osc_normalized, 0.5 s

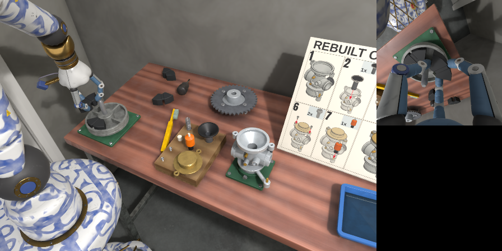R 305 246 93, 8 8 -99, 69 72 11, 36, tips 0 -26 146, 23 13 146, -22 13 146. Base. Camera 113 -520 633, 42 58 -69, 74 -66 -10

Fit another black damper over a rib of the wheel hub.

[0.015, 0.004, -0.102, -0.103, 0.107, 0.053, 0.70, 0.000, 0.000, 0.000, 0.000, 0.000, 0.000, 0.000, 0.000, 0.000, 0.000, 0.000, 0.000]
